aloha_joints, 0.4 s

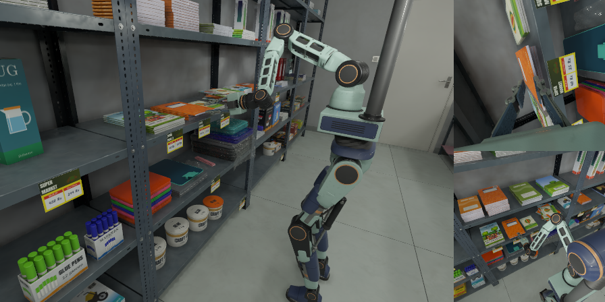R joints 12 65 49 126 20 -87 49, 604 199 997, 96 2 -27, -27 1 -96, 24. Torso joints 422. Base. Camera -66 1200 1263, 45 -81 -38, -86 -51 5
[0.208, 1.126, 0.849, 2.206, 0.351, -1.527, 0.863, 0.17, 0.422, 0.000, 0.000, 0.000]

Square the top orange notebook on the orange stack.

[0.213, 1.127, 0.838, 2.108, 0.342, -1.429, 0.837, 0.17, 0.422, 0.000, 0.000, 0.000]
